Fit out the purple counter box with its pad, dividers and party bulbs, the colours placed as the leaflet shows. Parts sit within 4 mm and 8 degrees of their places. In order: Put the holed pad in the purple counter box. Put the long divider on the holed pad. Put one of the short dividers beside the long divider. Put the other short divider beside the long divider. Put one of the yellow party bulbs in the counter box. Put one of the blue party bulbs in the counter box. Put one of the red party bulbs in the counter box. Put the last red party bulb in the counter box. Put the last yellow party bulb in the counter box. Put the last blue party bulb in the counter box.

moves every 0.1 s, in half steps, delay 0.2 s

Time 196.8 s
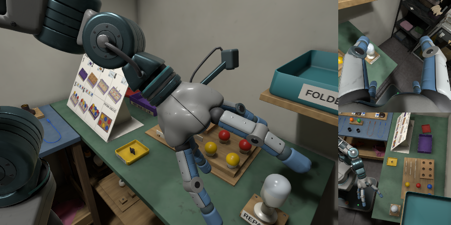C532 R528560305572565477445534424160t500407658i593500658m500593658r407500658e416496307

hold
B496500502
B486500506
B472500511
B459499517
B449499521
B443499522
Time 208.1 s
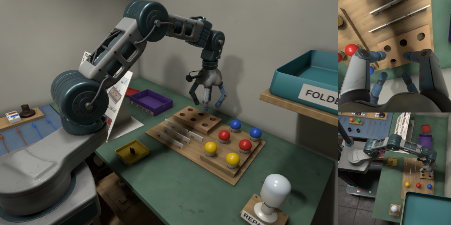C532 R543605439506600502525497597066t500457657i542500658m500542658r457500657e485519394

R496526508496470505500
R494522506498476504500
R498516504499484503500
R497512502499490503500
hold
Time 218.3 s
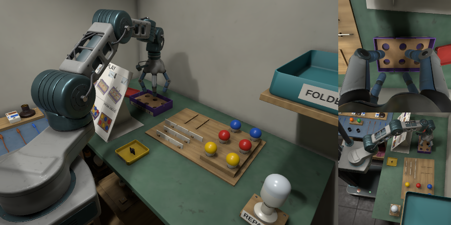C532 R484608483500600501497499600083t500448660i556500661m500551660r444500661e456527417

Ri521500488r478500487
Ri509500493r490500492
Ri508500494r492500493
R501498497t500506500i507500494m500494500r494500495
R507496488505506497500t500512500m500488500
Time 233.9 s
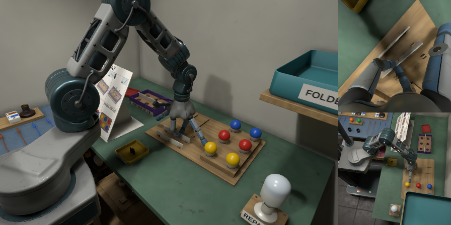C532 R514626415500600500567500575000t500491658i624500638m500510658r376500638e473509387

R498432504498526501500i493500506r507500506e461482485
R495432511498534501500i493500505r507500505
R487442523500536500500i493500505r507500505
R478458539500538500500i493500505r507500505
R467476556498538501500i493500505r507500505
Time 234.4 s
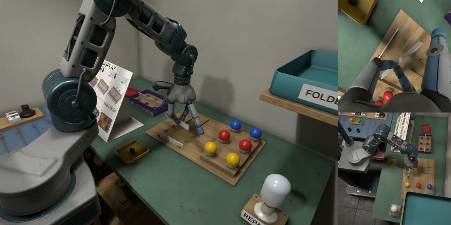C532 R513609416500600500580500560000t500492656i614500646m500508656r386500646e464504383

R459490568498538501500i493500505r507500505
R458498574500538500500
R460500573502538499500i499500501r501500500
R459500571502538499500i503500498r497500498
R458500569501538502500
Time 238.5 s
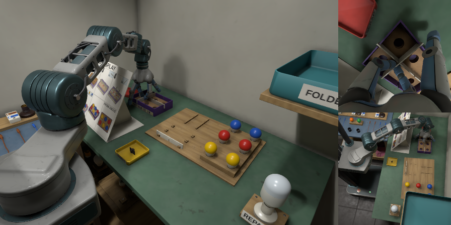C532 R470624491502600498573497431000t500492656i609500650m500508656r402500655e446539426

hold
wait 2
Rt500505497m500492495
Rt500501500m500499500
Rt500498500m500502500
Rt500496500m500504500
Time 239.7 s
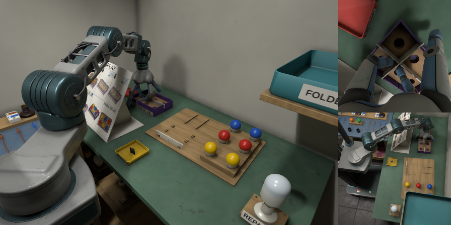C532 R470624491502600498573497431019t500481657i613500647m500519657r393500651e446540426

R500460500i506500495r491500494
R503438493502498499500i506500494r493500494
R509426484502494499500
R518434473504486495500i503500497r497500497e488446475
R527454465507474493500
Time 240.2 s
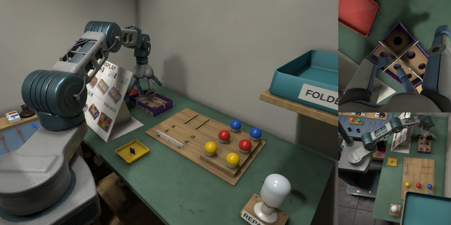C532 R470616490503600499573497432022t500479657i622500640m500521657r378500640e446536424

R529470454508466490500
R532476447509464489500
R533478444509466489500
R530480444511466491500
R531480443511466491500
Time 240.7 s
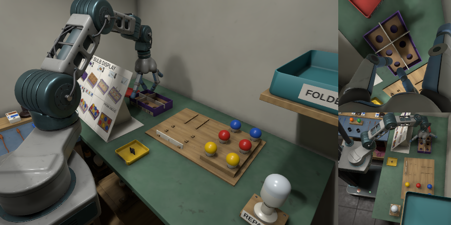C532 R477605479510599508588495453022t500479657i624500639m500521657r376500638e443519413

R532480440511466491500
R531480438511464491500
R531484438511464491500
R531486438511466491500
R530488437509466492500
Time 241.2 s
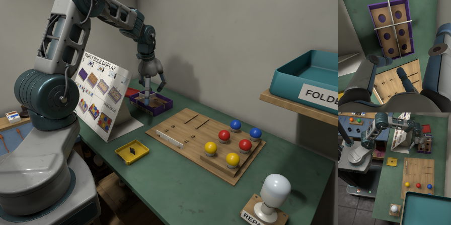C532 R485600464514597522598490482022t500479657i624500639m500521657r376500638e442506397

R532490433506466494500
R535492426502466496500
R539496421494466499500
R538500417487466502500
R537506415482466502500
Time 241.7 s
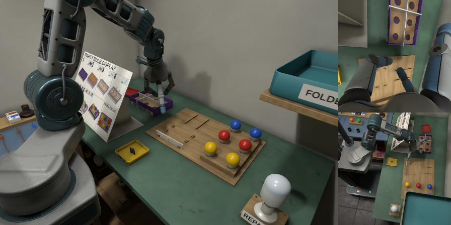C532 R494598447511594532598484512022t500479657i624500639m500521657r376500638e444499383

R536510413481466503500
R532516411481466503500
R529518411481466501500
R526524413483466499500e519502492
R524532417482466498500
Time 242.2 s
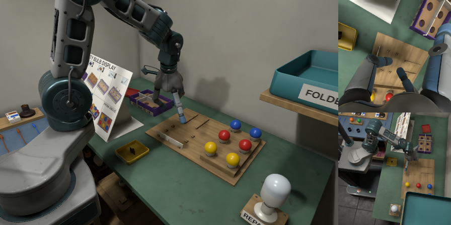C532 R502600424502598520589490544022t500480657i624500639m500521657r376500638e451498377

R518542433482468498500
R509550456482470498500
R500554478484474498500
R496556493487478499500
R497550499492486498500
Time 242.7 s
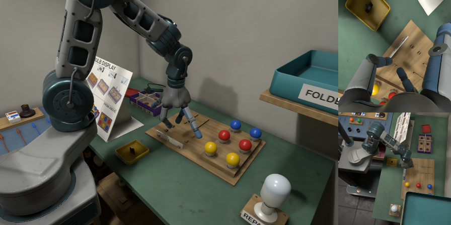C532 R507610407499600505572497569022t500480657i624500639m500521657r376500638e457499376

R500540500
R498524501
R498510501
R500502500
hold
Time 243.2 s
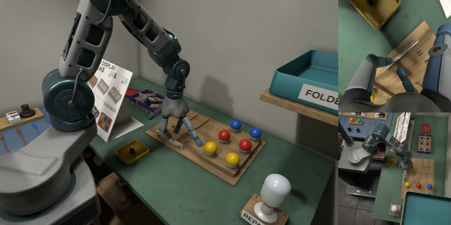C532 R506620407500600500566500575022t500480657i624500639m500521657r376500638e464503381

hold
hold
R500518500
R500534500
R500538500
R500528500
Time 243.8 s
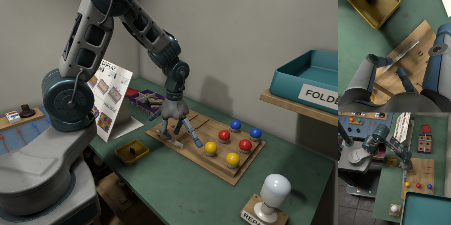C532 R506623406500600500566500575022t500480657i624500639m500521657r376500638e464503382

R500516500
hold
R500500500
hold
hold
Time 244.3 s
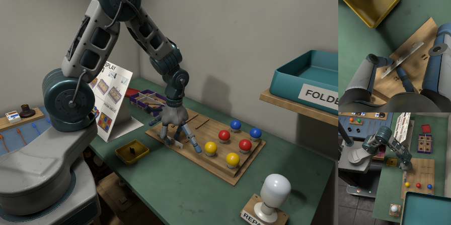C532 R506628407500600500566500575022t500480657i624500639m500521657r376500638e468506384

Rt500505500m500496500
hold
Rt500505500m500496500
Rt500505500m500496500
Rt500505500m500496500
Rt500505500m500496500
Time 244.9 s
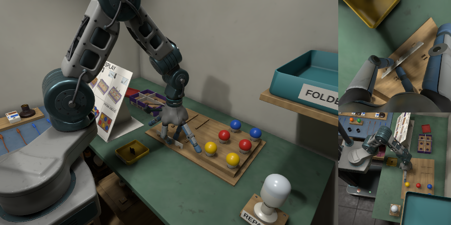C532 R506628407500600500566500575014t500484658i624500639m500517657r376500638e468506384

Rt500505500m500495500
Rt500505500m500495500
Rt500504500m500495500
Rt500503498m500497498
Rt500507495i498500502m500490494r502500502
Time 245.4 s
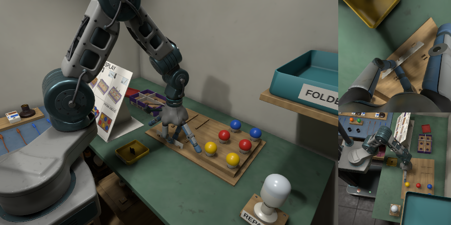C532 R506628407500600500566500575001t500492658i624500639m500512658r376500638e468506384

Rt500511493i495500505m500484490r506500505
R500490500t500511493i493500506m500483489r507500506
R500470500t500511494i493500506m500483490r507500506
R500450500500494500500i493500506r507500505
R500438500498484501500t500511494i493500505r507500505
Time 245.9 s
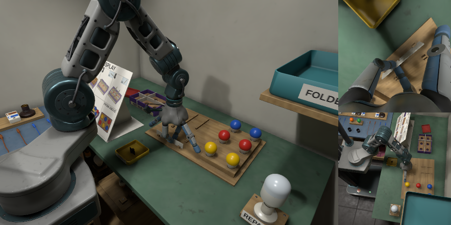C532 R506627407500600500566500575000t500493657i620500642m500510657r381500642e468506383

R499434503498474501500r507500505
R498434508500468500500i496500503r507500505
R495442518500466500500i494500504r507500505
R493456536500464500500
R489472556498462501500i498500501r501500500
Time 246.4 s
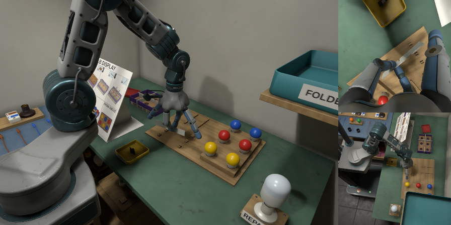C532 R506612407500600500553500585000t500493657i611500649m500510657r391500650e459500378

R483486572498462501500i499500500r497500498
R479496577500464500500
R480500578500464500500i497500502r502500501
R482500577500464500500i495500503r502500501
R484500576503462501500
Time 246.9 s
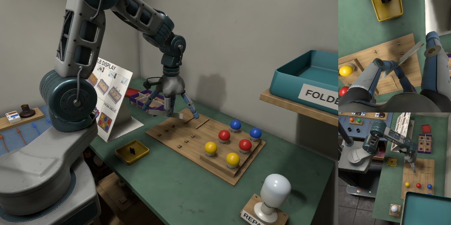C532 R502605422500600499523501597000t500493657i606500652m500510657r393500651e457500383

R482500577503462501500i498500501r502500501
R482500574502464499500
R481502575500464500500i499500500r503500501
R481500576500462500500
R482500577502462499500i498500501r503500502
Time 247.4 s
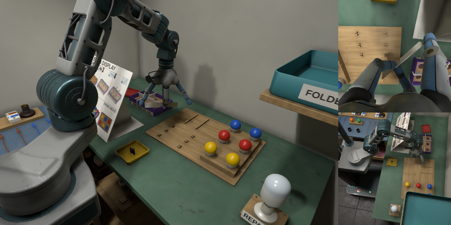C532 R498605442500600500489500599000t500493657i602500654m500510657r396500653e458505393

R483500579503464501500i497500501r505500502
R482500577503464501500
R483500579500464500500i497500501r502500501
R481500580500464500500r501500500
R479502584502462499500
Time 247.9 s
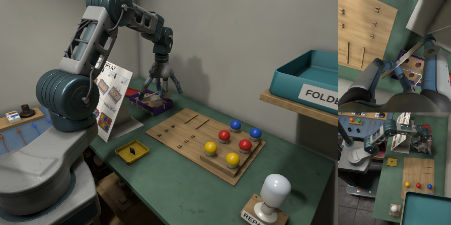C532 R493605462500600500457500590000t500493657i599500655m500510657r402500655e460513404

R482506577503464501500
R484512566503468501500
R489526548502476499500
R494542531
R498546516
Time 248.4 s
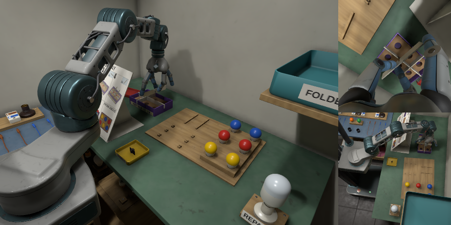C532 R488606482500600499431500572000t500493657i599500655m500510657r403500656e461527417

R501538504
R500524500
hold
hold
hold
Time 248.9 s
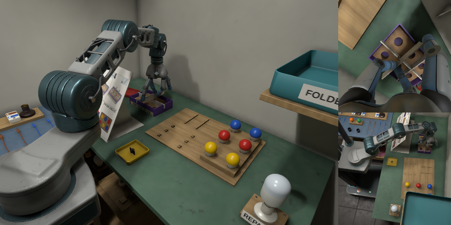C532 R487616486500600500427500568000t500493657i599500655m500510657r403500656e461534421

hold
R500500500
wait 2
R504506499502500503500
R506510498504500507500
R505510497
R499508498
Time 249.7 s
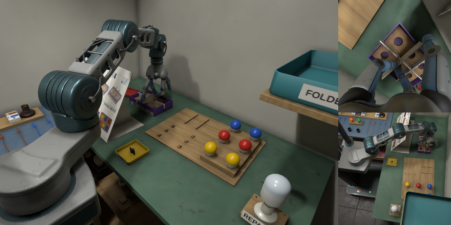C532 R487616486500600500427500568000t500493657i599500655m500510657r403500656e461534420

R498510501501500502500
R500512500
R503514501
R500516500
R500518500
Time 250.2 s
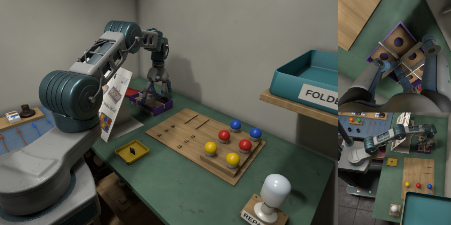C532 R488619486497600502427496568000t500493657i599500655m500510657r403500656e463535420

R502518499
R500514500
R500510500
R499506498
hold
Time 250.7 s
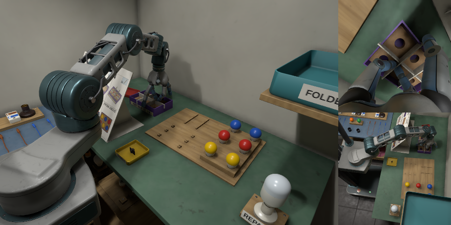C532 R488624486497600502427496569000t500493657i599500655m500510657r403500656e464537420

hold
hold
Rt500505497i499500500m500491495
Rt500501500i501500500m500501500
Rt500498500i500500501m500502500
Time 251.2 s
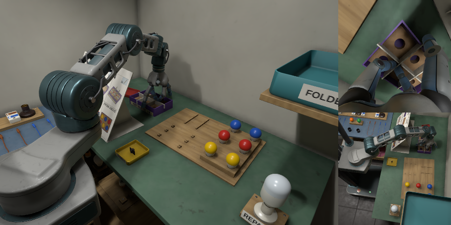C532 R488624485497600502427496569000t500493657i599500655m500510657r403500656e464537421

Rt500496500i499500500m500504500
Rt500487500i506500496m500510500r492500496
Rt500487500i510500495m500511500r486500492
Rt500492500i519500488m500506500r481500488
Ri517500489r485500490
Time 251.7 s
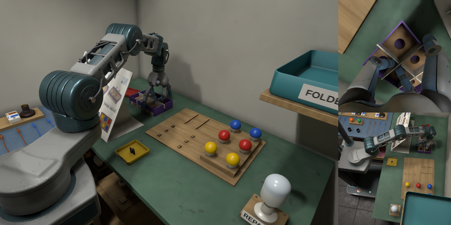C532 R488624485497600502427496569014t500484657i602500653m500517657r399500654e464537421

R501490502i513500490
R500474500r494500496
R500456500i504500496r495500496
R500442500r495500496e488482493
R500440500i502500498e490482492
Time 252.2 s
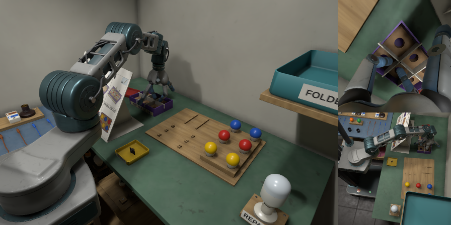C532 R488621486497600502427496568022t500479657i622500640m500521657r381500642e464536420

R500446500r497500498
R502464499
R502484499
hold
R500500500
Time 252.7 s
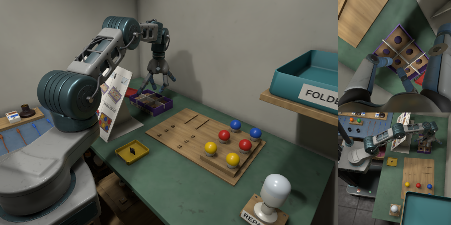C532 R488609485497600502427496569022t500479657i624500638m500521657r376500638e462531418

hold
Rm500500501
Rt500490504i496500504m500510504r504500504
Rt500466508i486500511m500534508r514500511
Rt500443504i476500516m500557504r524500516
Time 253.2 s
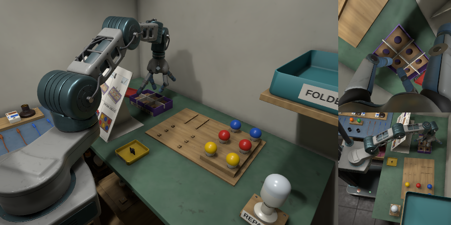C532 R488608486497600502427496569023t500479657i624500638m500521658r376500638e463531418

Rt500442496i474500515m500561496r526500515
Rt500460493m500543493r519500510
hold
Rt500494498i496500502
Rt500499499
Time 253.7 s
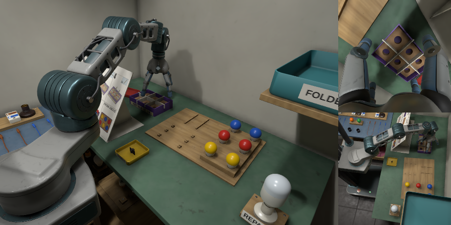C532 R488608486497600502427496569160t500409659i596500656m500588660r404500656e463531418

R501500497502502499500t500506499i493500500m500495499r506500500
R510498479503506498500t500512499i488500500m500489499r512500500
R522496454505512497500t500511500i488500500r512500500
R534494429507518496500t500512500i488500500m500489500r511500500
R540492416508520494500t500512500i489500500m500489500r511500500
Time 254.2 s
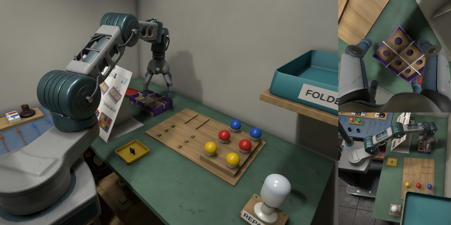C532 R489609483498600504429496570150t500416658i585500658m500585658r415500658e462529417

R543492406508524494500t500511500i489500500m500488500r511500500
R546494399508526494500t500511500i489500500m500489500r511500500
R546494397509526496500t500512500i489500500m500489500r511500500
R546494397511526495500t500512500i489500500m500489500r511500500
R548494396510528493500t500512500i489500500m500489500r511500500
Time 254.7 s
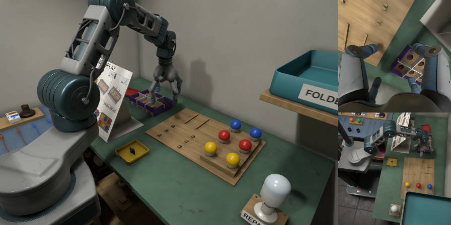C532 R500607460504599512445492583117t500433658i569500658m500569658r431500658e461511401

R548494396510528493500t500512500i489500500m500489500r511500500
R546494397508528494500t500512500i488500500m500488500r511500500
R548494396508528494500t500512500i488500500m500488500r512500500e489480445
R549494397510528493500t500512500i488500500m500488500r512500500
R546494399510526493500t500506500i488500500m500488500r513500500
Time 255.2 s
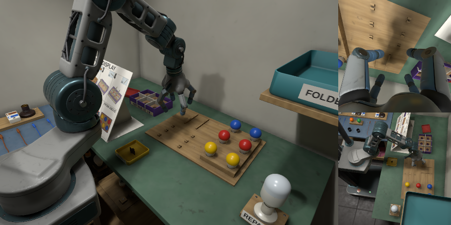C532 R513605434514597520466486593081t500453658i552500658m500553658r447500658e460501383

R547494398510526493500t500506500i489500500m500488500r512500500
R549494397511528495500t500504499i495500499m500496499r505500499
R549494397511528495500t500509498i491500497m500491497r509500497
R547494398511526495500t500502499i496500499m500496499r505500499
R545496405508524494500t500504499i491500498m500490498r510500498
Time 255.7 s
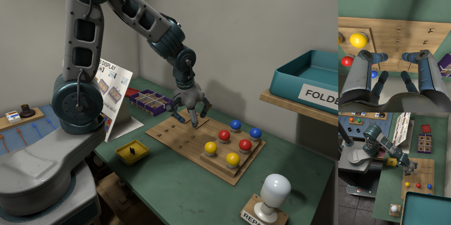C532 R525604407525594525489477597055t500464657i538500657m500538657r462500658e459497369

R541498414507522496500t500497501i501500501m500501501r498500501
R534508432507520496500
R524520450505514497500
R515526473503508498500r498500501
R508526490
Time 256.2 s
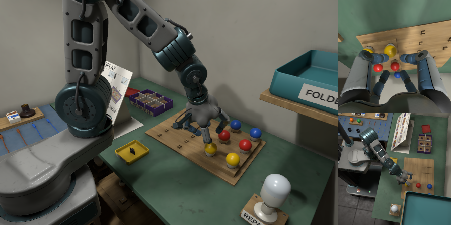C532 R536604386534590527507470595050t500465657i534500657m500534657r466500657e462496360

R503516498
hold
R500500500
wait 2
R501522502
R502542503
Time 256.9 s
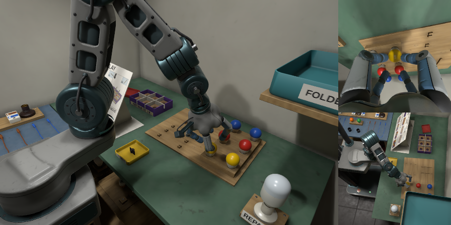C532 R538608383535590527508469595051t500465657i535500657m500535657r464500658e467497359

R505548504
R502538503
R501522502
hold
hold
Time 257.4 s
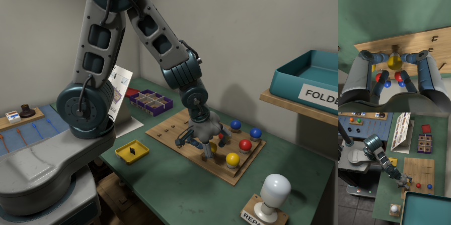C532 R538617384535590527508469595051t500465657i535500657m500535657r464500658e475499360

hold
Rt500504500i496500500m500496500r506500499
Rr506500499
Rt500504500r505500500
Rt500504500i496500500m500496500r504500500
Rt500504500i496500500m500496500r504500500
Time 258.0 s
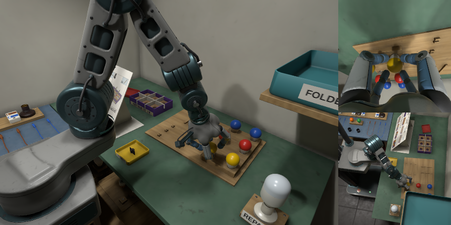C532 R539618384535590527508469595046t500468657i532500657m500533657r468500657e476500360

Rt500504500r505500500
Rt500501500i499500500m500499500r501500500
Rt500504498i492500497m500492497r508500497
Rt500509496i486500494m500486494r514500493
Rt500508497i487500495m500487495r513500495
R500490500t500507497r512500495
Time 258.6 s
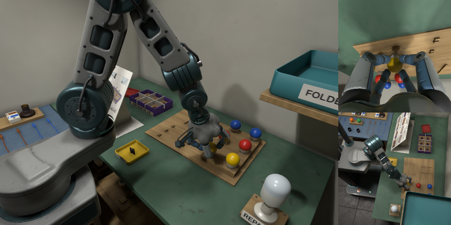C532 R539618384535590527508469595039t500472657i529500657m500530657r471500658e476500360

R500468500
R497444499
R496424498498498501500
R486420514498496501500i487500495r513500495
R472430545498496501500t500508497i485500494m500486494r514500494
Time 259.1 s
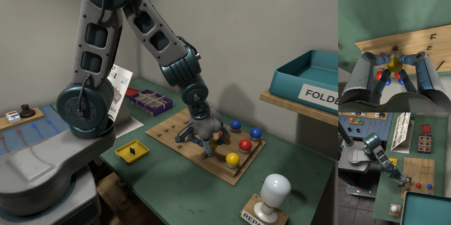C532 R538612384535590527509469595037t500473657i529500657m500529657r473500657e470498359

R459452578498494501500t500509496i484500493m500484493r516500493
R452478597t500510496i483500493m500483493r517500493
R452496604499496503500
R450504606499496503500e478504543
R450504608498496501500
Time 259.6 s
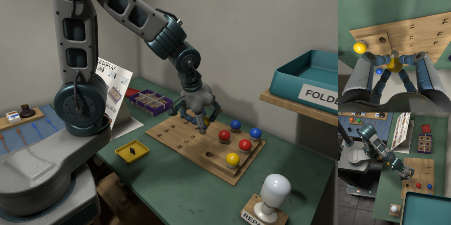C532 R531597397534590526505470595036t500473656i528500657m500529657r473500657e454495363

R447504608500496500500
R450504606500496500500
R452504604500496500500
R450504606500494500500
R449502607500494500500
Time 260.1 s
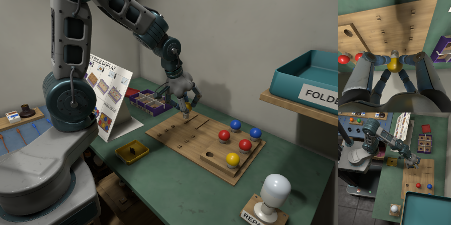C532 R518598425531591527503471596036t500473656i528500657m500528657r473500657e449496374

R450502606499496503500
R448502605499496503500
R445500604500496500500
R444498603500496500500
R443496601500496500500
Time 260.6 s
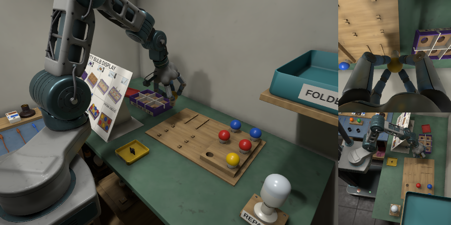C532 R504599453529592527499472596036t500473656i528500657m500528657r473500657e447500387

R443496601500496500500
R442496599500496500500
R440494601500496500500
R440494601501496502500
R439496599501494502500
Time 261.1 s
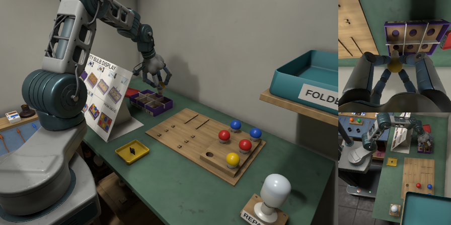C532 R489598479528592527496473596036t500473656i528500657m500528657r473500657e443508403

R446512589498496504500
R457534572493496507500
R473552549488498511500
R488558525489500512500i483501492m501483493r517501492
R497550509491500511500
